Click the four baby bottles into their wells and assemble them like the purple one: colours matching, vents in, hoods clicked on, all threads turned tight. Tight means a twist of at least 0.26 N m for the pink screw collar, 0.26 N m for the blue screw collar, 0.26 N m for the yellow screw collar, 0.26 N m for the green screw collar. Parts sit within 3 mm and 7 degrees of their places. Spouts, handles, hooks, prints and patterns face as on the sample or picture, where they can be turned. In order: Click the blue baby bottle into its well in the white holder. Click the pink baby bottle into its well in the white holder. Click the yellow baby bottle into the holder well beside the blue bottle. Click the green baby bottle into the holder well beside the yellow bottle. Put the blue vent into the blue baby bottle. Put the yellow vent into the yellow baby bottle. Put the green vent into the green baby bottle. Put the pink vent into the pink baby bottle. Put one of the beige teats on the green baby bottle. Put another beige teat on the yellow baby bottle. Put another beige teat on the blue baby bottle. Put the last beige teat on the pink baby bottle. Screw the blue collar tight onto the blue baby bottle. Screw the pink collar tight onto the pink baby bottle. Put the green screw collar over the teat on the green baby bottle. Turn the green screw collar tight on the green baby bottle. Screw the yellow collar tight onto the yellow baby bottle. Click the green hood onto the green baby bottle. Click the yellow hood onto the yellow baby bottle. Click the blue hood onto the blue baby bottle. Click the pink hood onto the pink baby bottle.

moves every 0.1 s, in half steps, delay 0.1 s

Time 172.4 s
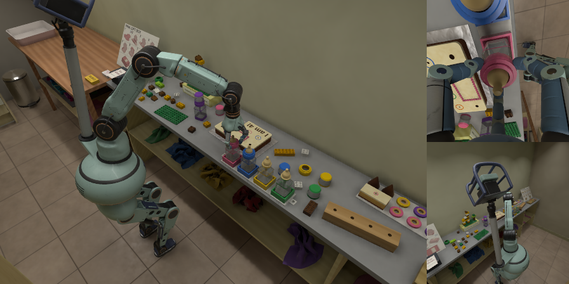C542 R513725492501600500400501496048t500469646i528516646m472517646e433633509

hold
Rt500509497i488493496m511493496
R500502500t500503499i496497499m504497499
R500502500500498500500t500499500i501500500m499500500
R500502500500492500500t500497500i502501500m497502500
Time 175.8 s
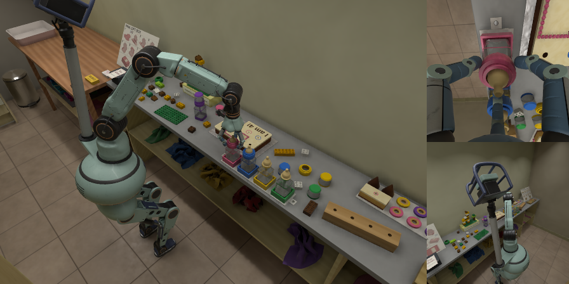C542 R513726492501600500598500518054t500466647i530518646m470517647e433633509

R502500501500534500500i496497500m504497500
R502500501500564500500t500508498i493497498m506496498
R500502500500594500500t500518495i483492493m516489493
R500502500500606500500t500526490i474486487m527483486
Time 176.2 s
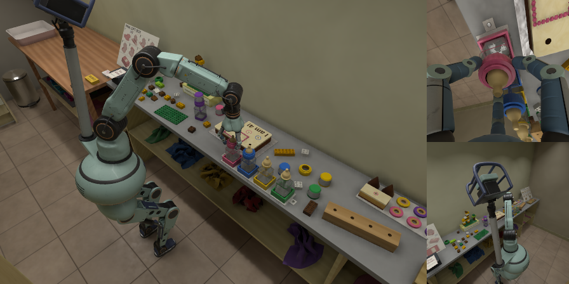C542 R513726492500600500598500481049t500467647i528515646m472517647e433633509

R500500500500606500500t500526489i472484485m528481484
R500500500501606498500
R500500500501608498500
R500500500500608500500
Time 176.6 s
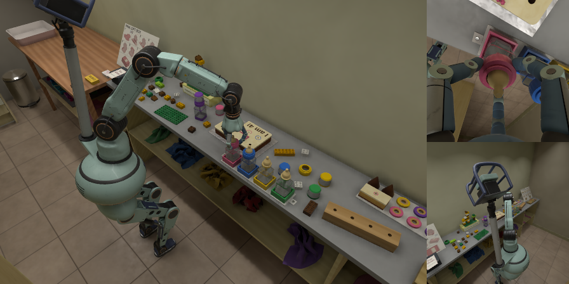C542 R513726492501600500554500416047t500469646i527516646m473517646e433633509

R502500501500606500500
R500500500500606500500
R500500500500608500500
R502500501500608500500
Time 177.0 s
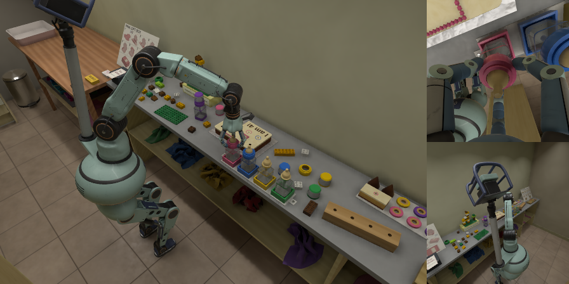C542 R513726492500600500476500403047t500469646i527516646m473517646e433633509

R500500500501602498500
R500500500501576498500t500524490m527479484
R502500501500546500500
R502500501500534500500
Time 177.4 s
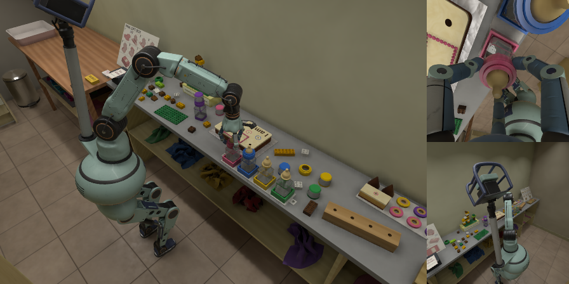C542 R513726491501600500422501437047t500469646i527515646m474518646e433633509

R502498501500532500500
R502498501500530500500i471486485m525477485
R502500501500528500500
R502500501500524500500
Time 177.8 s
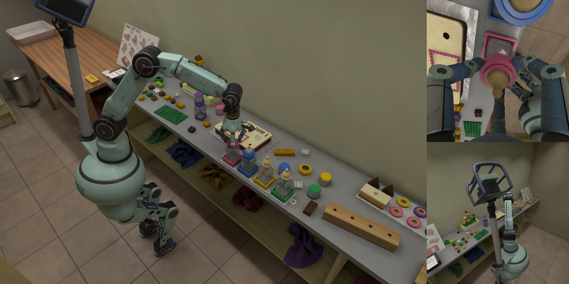C542 R513726492501600500410500456047t500469646i528515646m474518646e433633509

R502498501500516500500
R503498500500512500500i469488485m523475485
R501500498500514500500
R500500500500496500500i467490485m521473485
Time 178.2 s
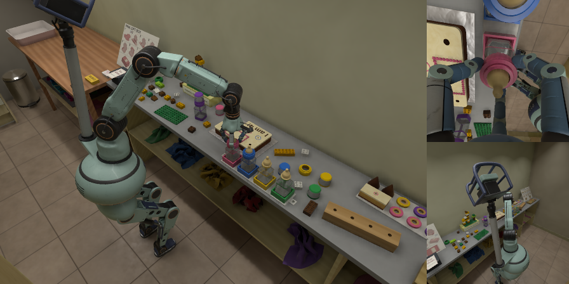C542 R513726492500600500406500466047t500469646i530513646m476520646e433633509

hold
Rm520472485
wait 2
Rt500514495i481493493m513484493
R500498500t500501500i498499500m501498500
Rt500498500i501501500m498501500
R502496501t500497500i503502500m497502500
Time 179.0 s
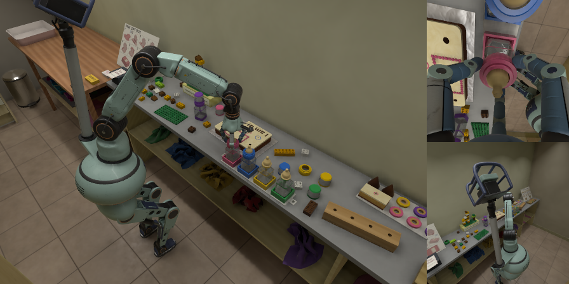C542 R512726492500600500407500462048t500468646i530514646m475519646e433633509

R500484500t500492500i507505500m491504500
R500466500t500491500i508507500m489503500
R500442500500494500500i504505500m492501500
R499424502500486500500
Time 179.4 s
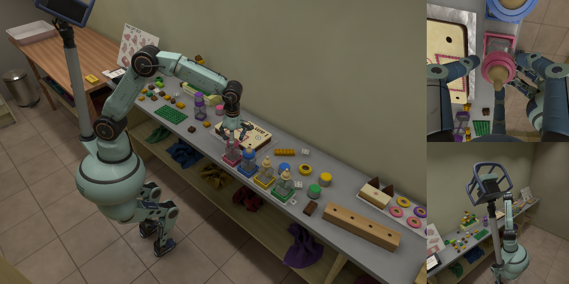C542 R513722492500600500407500463064t500460647i536519646m467522646e432632509

R491418511499472502500m499499500
R479424524500458503500
R464450548500448503500
R450478568500442503500
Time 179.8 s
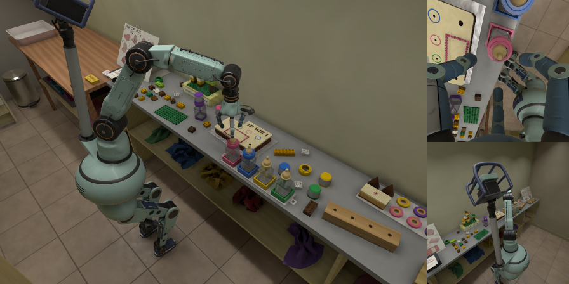C542 R511705494500600500417500445070t500457646i537521646m463522646e426628511

R438496582500438503500
R436504587499436502500
R435506589499430502500
R433506588500426503500
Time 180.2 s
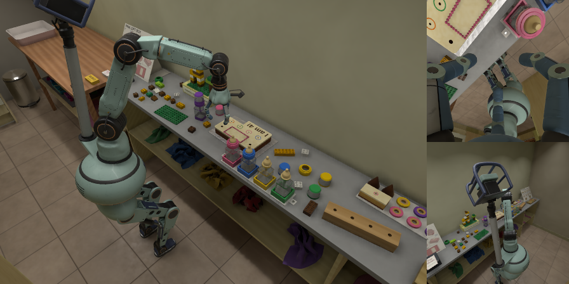C542 R498703512499600498451498413070t500457646i537521646m463522646e414622517

R433506588500422503500
R435506589499418502500
R435508589499416502500
R436508587499416502500
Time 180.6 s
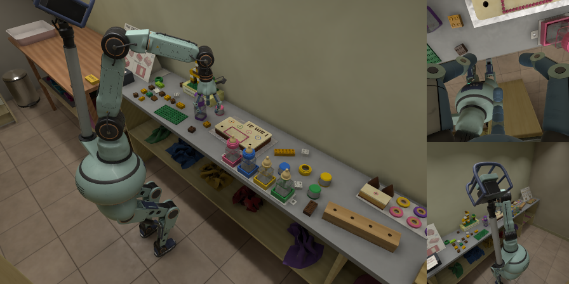C542 R484704531500600496508496400070t500457646i537521646m463522646e401617521

R438508589499412502500
R439508590499412502500
R439510590499410502500
R441510591499408502500
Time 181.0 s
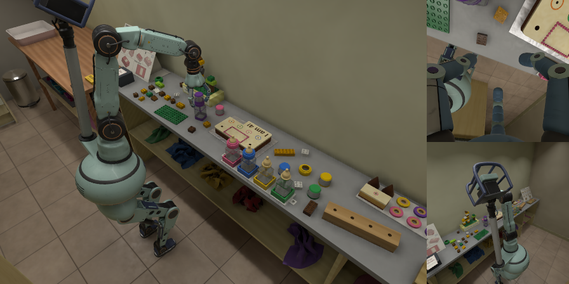C542 R470706551502600494568494427070t500457646i537521646m463522646e393615521

R441512591500408500500
R442514593498406499500
R445516595498406499500
R448516595501408498500
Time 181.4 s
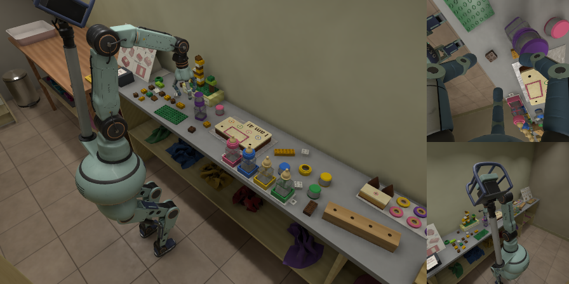C542 R457709571507600495599492490070t500457646i537521646m463522646e390615522

R448518595501408498500
R451518595501408498500
R451520598503408500500
R454520597503410500500
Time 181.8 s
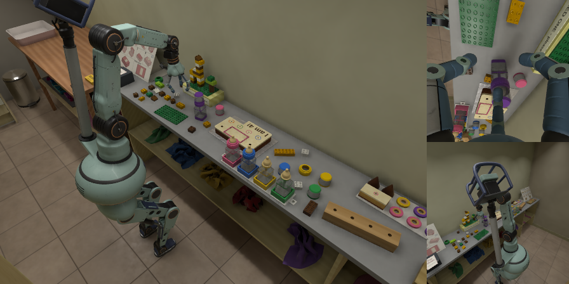C542 R445712592511599501581491557070t500457646i537521646m463522646e392616526

R457522597503412500500
R458524598503416500500
R458524598504420498500
R460524600504422498500
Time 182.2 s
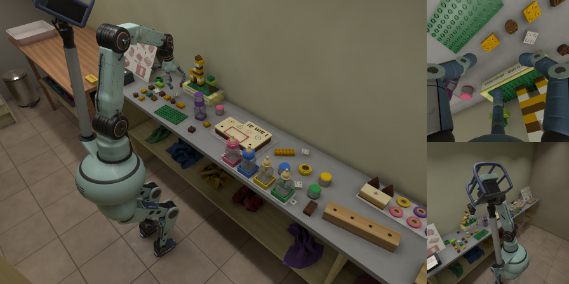C542 R435717614508599508528490596070t500457646i537521646m463522646e396620537

R461524598503424500500
R461526598504426501500
R461526598504432501500
R463526599504436501500
